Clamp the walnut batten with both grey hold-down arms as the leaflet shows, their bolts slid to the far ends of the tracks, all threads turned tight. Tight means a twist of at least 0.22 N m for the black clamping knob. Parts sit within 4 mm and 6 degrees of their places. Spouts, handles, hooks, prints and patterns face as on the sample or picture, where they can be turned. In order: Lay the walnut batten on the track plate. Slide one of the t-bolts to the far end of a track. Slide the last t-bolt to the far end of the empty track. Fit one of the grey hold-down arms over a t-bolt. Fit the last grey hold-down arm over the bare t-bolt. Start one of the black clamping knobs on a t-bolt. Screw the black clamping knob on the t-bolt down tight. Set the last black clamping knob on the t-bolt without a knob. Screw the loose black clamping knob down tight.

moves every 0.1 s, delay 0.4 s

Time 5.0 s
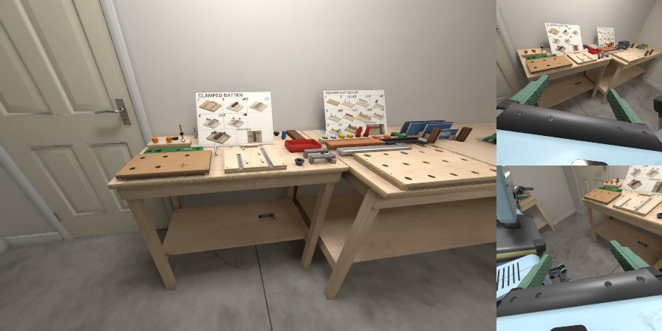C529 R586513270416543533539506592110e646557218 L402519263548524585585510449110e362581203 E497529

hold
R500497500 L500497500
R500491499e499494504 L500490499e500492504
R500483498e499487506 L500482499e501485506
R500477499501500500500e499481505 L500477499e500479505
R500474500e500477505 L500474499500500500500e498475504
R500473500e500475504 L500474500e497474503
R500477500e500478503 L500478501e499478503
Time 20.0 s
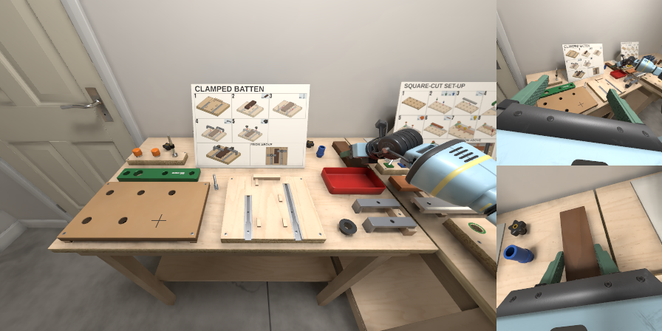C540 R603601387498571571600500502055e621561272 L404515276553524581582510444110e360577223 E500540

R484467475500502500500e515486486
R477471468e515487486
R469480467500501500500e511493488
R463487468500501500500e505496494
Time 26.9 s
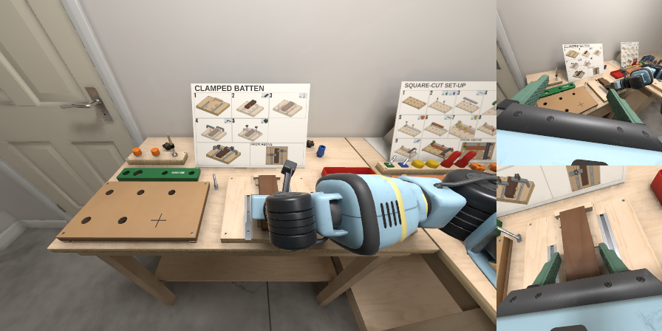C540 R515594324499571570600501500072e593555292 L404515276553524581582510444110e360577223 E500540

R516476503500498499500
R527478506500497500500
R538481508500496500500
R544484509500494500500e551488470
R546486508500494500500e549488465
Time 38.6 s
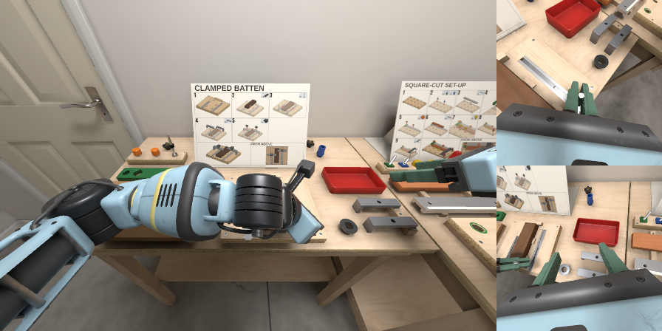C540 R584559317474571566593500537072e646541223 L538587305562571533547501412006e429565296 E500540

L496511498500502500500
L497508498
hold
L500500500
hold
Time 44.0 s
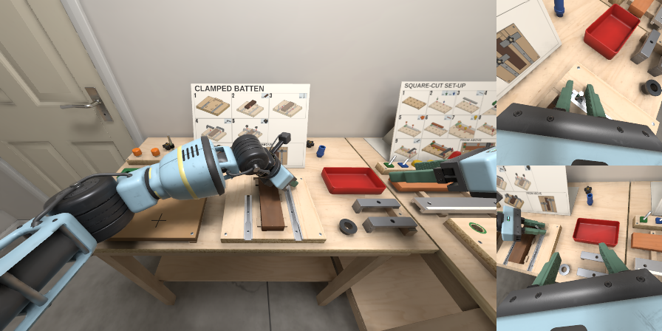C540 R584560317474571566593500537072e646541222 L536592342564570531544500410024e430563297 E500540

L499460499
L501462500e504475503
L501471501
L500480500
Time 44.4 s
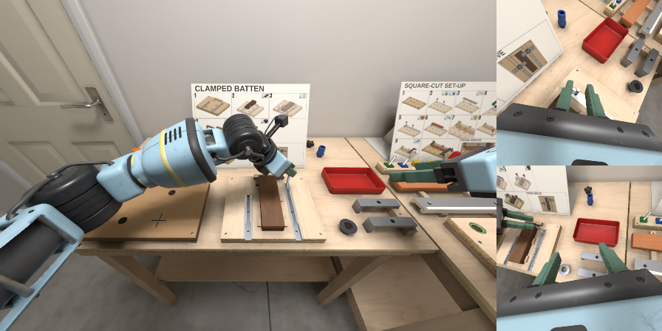C540 R584560317474570566593500537072e646541223 L532578341564571531544500410024e426557298 E500540

L500490500
L500497500
hold
hold
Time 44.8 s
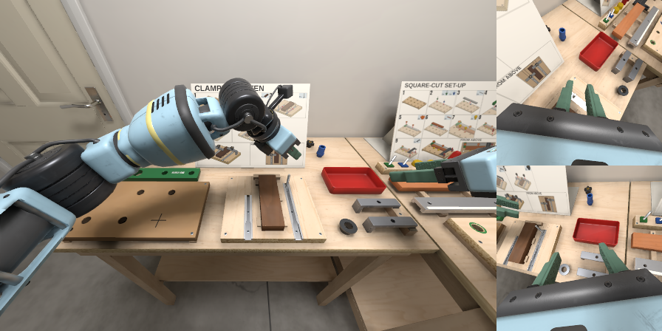C540 R584560317474570566593500537072e646541223 L532564340563571531544500410024e427547299 E500540

B501501500
B504505500
B509511500
B514517500
B519522500
B522527500
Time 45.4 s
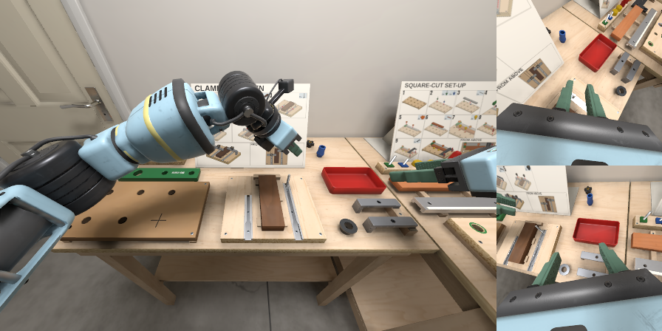C540 R584560317474570566593500537072e646541223 L532562340563571531544500410024e427545299 E500540

B525530500
B527532500
B529534500
B529535500
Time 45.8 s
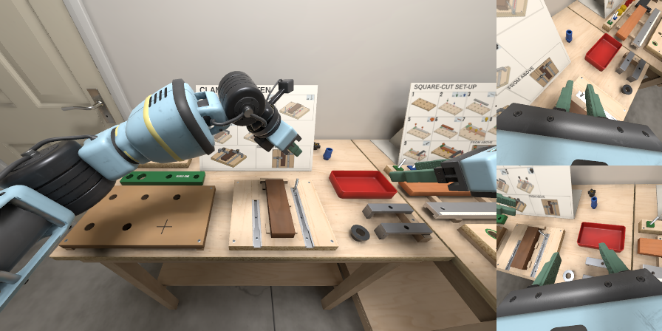C540 R584560317474570566593500537072e646541223 L532562340563571531544500410024e427545299 E500540

B529535500
B528533500
B526531499
B523528499
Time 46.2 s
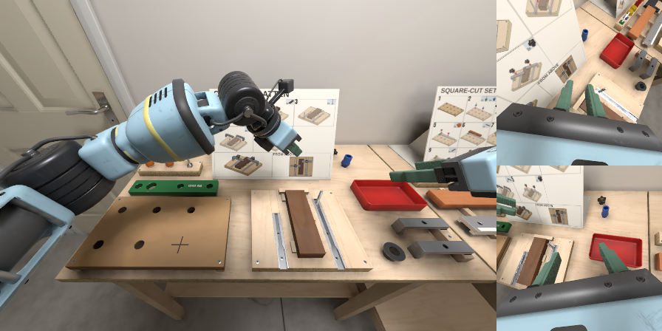C540 R584560317474570566593500537072e646541223 L532562340563571531544500410024e427545299 E500540

B520524500
B516519501
B511514500
B507509500
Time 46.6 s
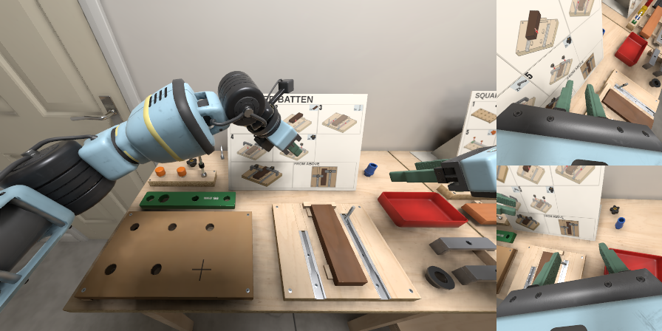C540 R584560317474571566593500537072e646541222 L532562340563571531544500410024e428545298 E500540

hold
hold
hold
hold
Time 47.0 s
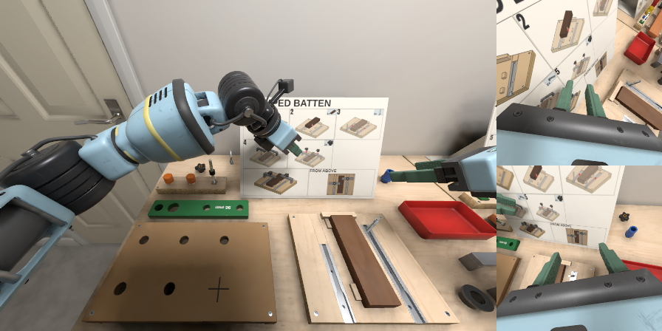C540 R584560316474571566593500537072e646541222 L532562340563571531544500410024e428545298 E500540

hold
hold
hold
L499500499
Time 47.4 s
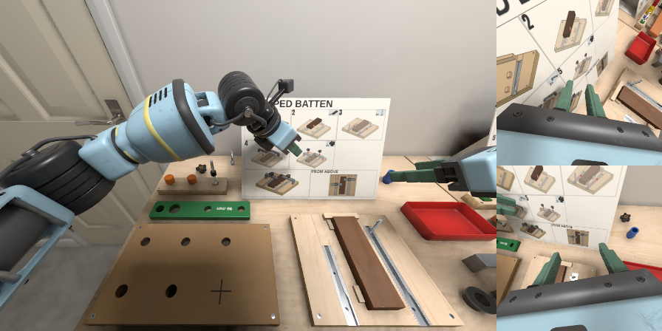C540 R584560317474570566593500537072e645541223 L532562340563571531544500410024e427545299 E500540

L491499495
L482497490500501500500
L471495485
L462494481499502500500
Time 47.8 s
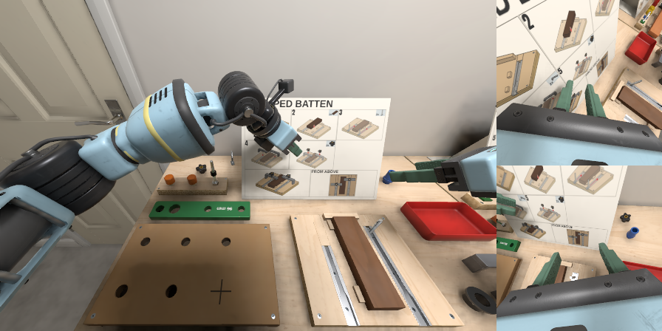C540 R584560317474570566593500537072e646541223 L532562340563571531544500410024e428545299 E500540

L456493482499503500500
L454494488500504500503
L454496500500506500500
L455498512499507500500
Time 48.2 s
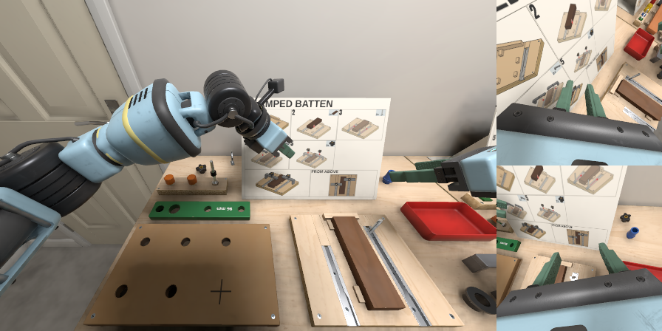C540 R584560317474570566593500537072e646541222 L524561336564571531543500410024e419546297 E500540

L459500524499507500500
L465502532500508500503
L471506537500508500500
L475511539500506500500
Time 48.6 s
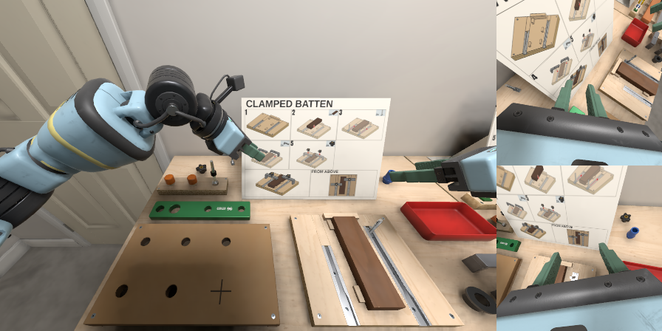C540 R584560317474570566593500537072e646541223 L505558332565571527538501407027e402548291 E500540

L480518539500505500500
L486525539
L493532537
L499536533501499501500
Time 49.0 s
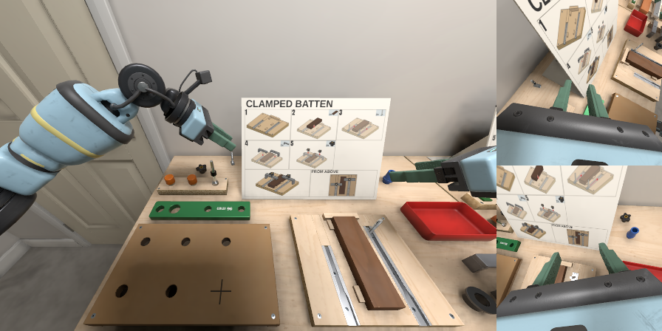C540 R584560317474570566593500537072e646541223 L489559345568571519527500404030e397550289 E500540

L503537530501498501500
L504536527501497501500
L504528520
L503519514501498500500
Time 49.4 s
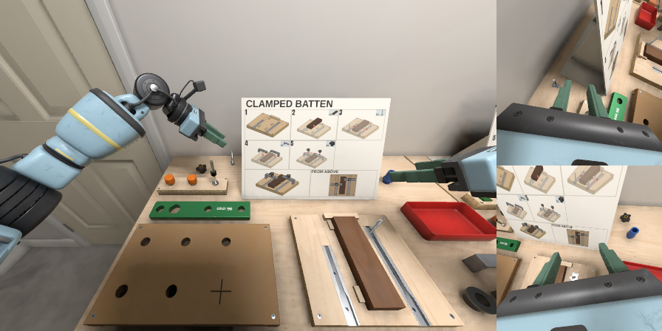C540 R584560317474571566593500537072e646541223 L483569362569570515522499402030e404553292 E500540

L502509507
L501503502
hold
hold
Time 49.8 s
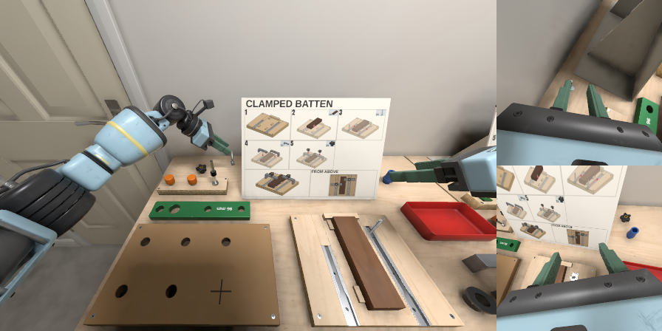C540 R584560317474571566593500537072e646541222 L484584374569571517525500403030e415557295 E500540

L504507504500498500497
L508514508500497500500
L511517508
L510517506500499501500
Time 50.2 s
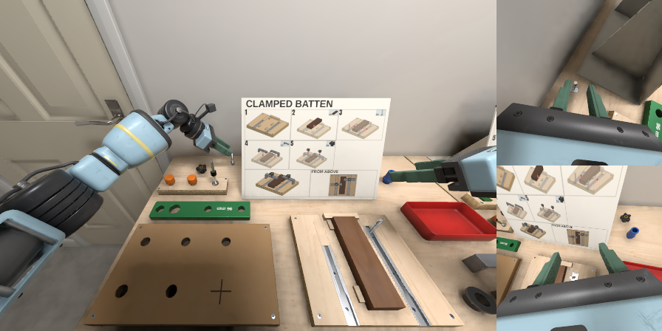C540 R584560317474570566593500537072e646541223 L485587376569570518526500403030e417558295 E500540

L510516504
L509513503500499500500
L505508502
hold
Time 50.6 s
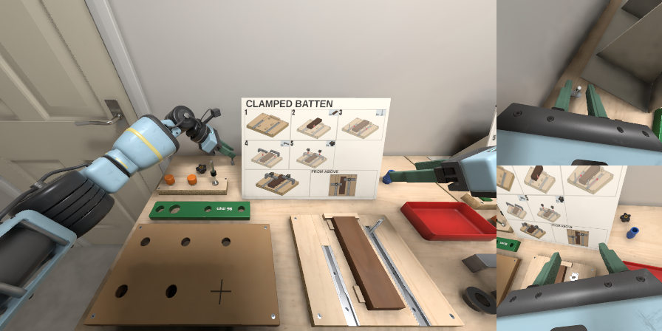C540 R584560317474571566593500537072e646541222 L488593379568570520528500404027e421559296 E500540

hold
hold
L500500500500500500473
hold
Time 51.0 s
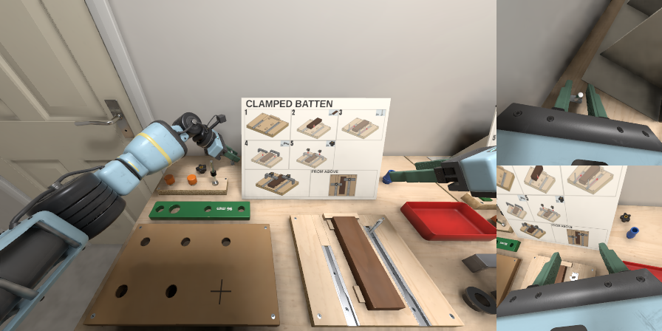C540 R584560317474571566593500537072e646541223 L491597380568571521529500404027e426561297 E500540

hold
hold
hold
hold
hold
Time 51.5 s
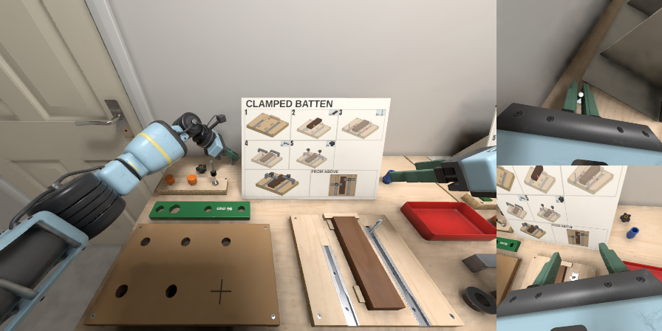C540 R584560317474570566593500537072e646541223 L491597380568571521529500404007e426561297 E500540

hold
L500489499
L499477497
L496467492500501500500
L493462485500503500500
L490458477500504499500
L489458471499504499500
L492461466499505500500
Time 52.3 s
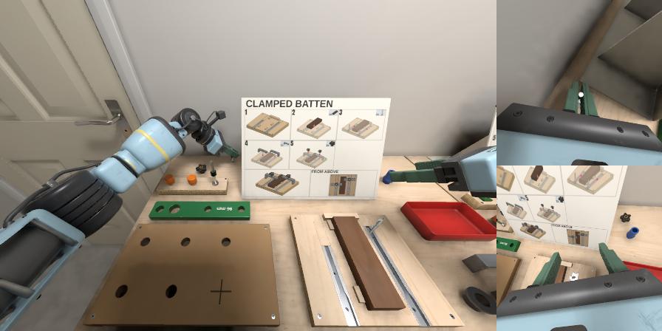C540 R584560317474570566593500537072e646541222 L491592379567571521529500404006e424559297 E500540

L498466461500505500500
L506473456500505500500
L514482453499505499500e480495492
L521491452499504499500e485498493
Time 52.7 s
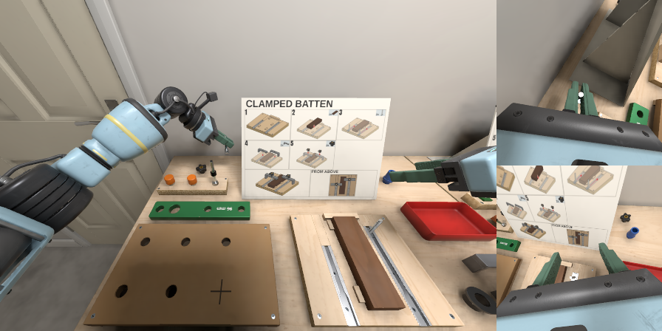C540 R584560317474570566593500537072e646541222 L487575370569571518525500403006e412554295 E500540

L525497453499504500500
L526500453500504500500
L526502454500503500500
L527503454499503500500
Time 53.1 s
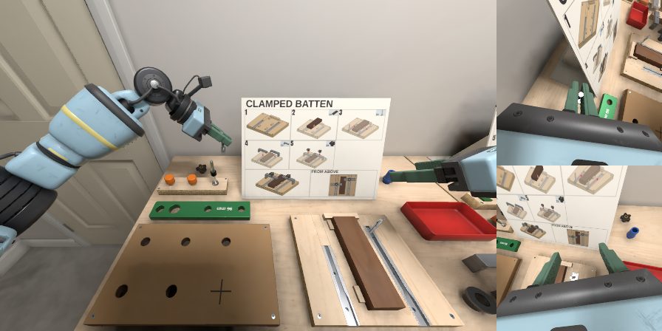C540 R584560317474570566593500537072e646541223 L489563351569571513518500402006e401551291 E500540

L529504455
L530507456500502500500
L531509457500503500500
L531511458
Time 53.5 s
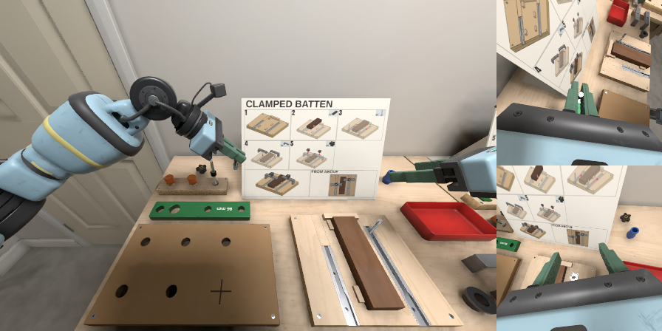C540 R584560317474571566593500537072e646541223 L499563330570571510513501401006e398552289 E500540

L532513460500502500500
L533516461
L533518463500501500500e528505509
L533519464500501500500e531506508
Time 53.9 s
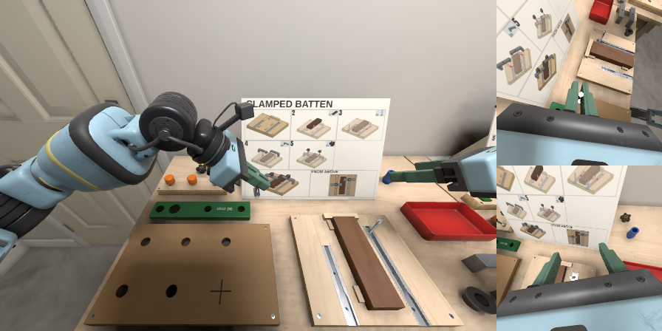C540 R584560317474571566593500537072e646541223 L512565310570571507510500400006e403553291 E500540

L534520464e535509507
L534521464500501500500
L533521464
L532520466500501500500
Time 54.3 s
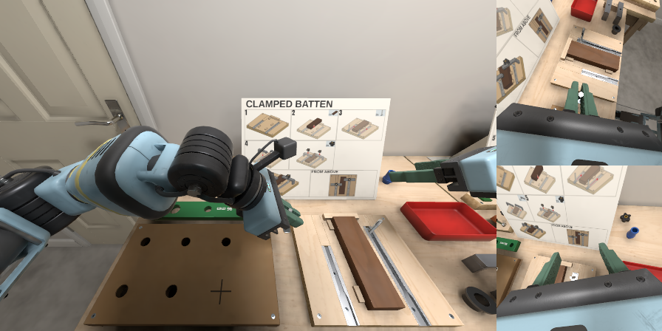C540 R584560317474571566593500537072e646541223 L526572292570571505508500400006e414555295 E500540

L530519468
L524514475501501500500
L516509482
L508505491
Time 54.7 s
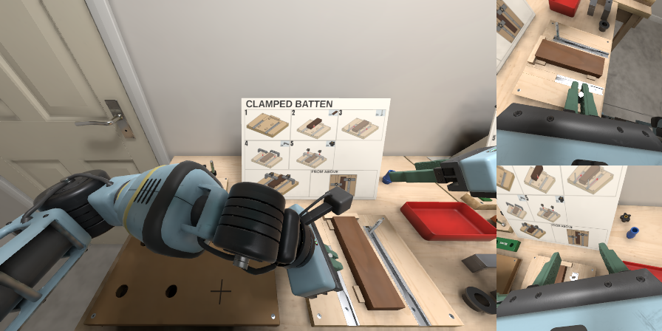C540 R584560317474571566593500537072e646541223 L541581276570571504506500400006e431560297 E500540

hold
hold
hold
L497504499500501500500
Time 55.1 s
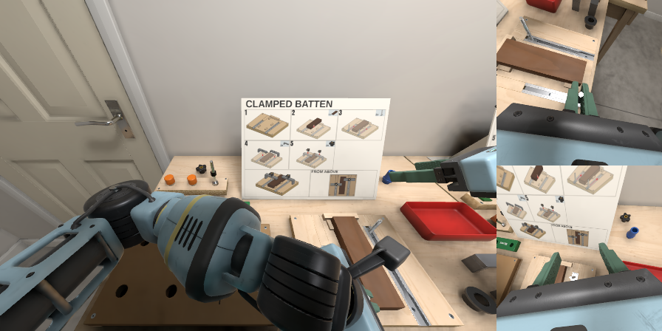C540 R584560317474571566593500537072e646541223 L551587265570571504505500400006e445565296 E500540

L495508499500502500500
L496506499
hold
hold
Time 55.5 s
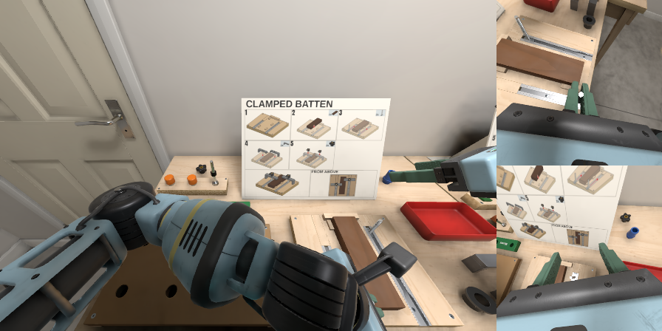C540 R584560317474570566593500537072e646541223 L552588264571571504505500400006e446566296 E500540

hold
L500500501
L501501501499500500500
L501503501
L500505500
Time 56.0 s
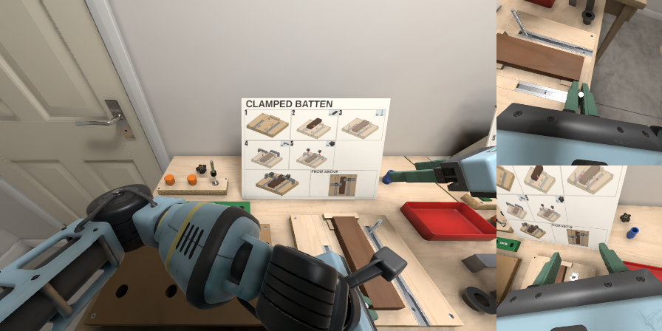C540 R584560317474570566593500537072e646541223 L551590264571571503503500400006e444567295 E500540

L500506500
L500500500
hold
hold
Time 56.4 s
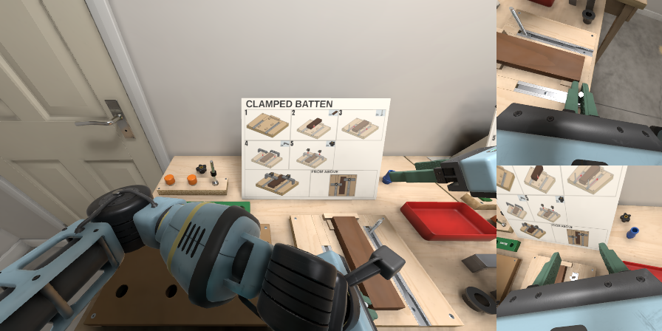C540 R584560317474570566593500537072e646541223 L551591264571571502503499400006e444567295 E500540

hold
hold
hold
hold
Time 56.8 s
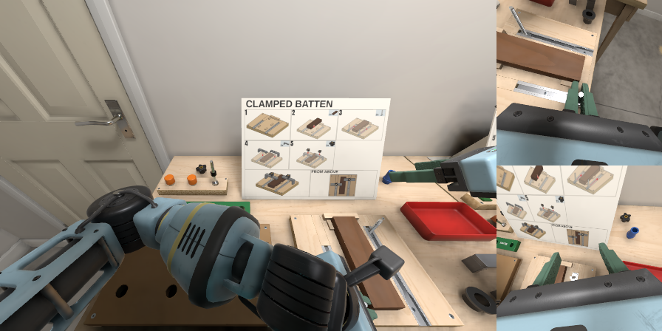C540 R584560317474571566593500537072e646541223 L551591264571571502503499400006e444568295 E500540

L500501500
L500502500
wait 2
L500503500
hold
L500502500
L501502499
L500502499
L498502500
L499502501
hold
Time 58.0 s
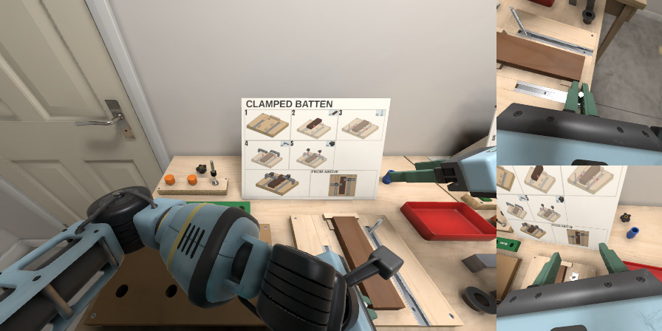C540 R584560317474570566593500537072e646541223 L551591264571571502503499400006e444568295 E500540

L500502502
hold
L501502502
L502502502
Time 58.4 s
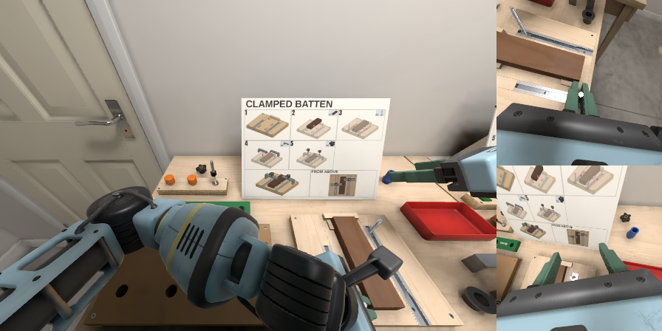C540 R584560317474570566593500537072e646541223 L551591264571570502503499400006e444568295 E500540

L502503501
L502502499
L501502498
L500502498
L499502497
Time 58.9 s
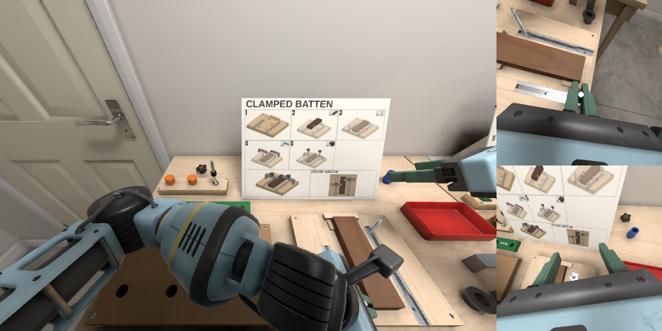C540 R584560317474570566593500537072e646541223 L551591264571571502503499400006e444568295 E500540

hold
L498503498
L497502499
hold
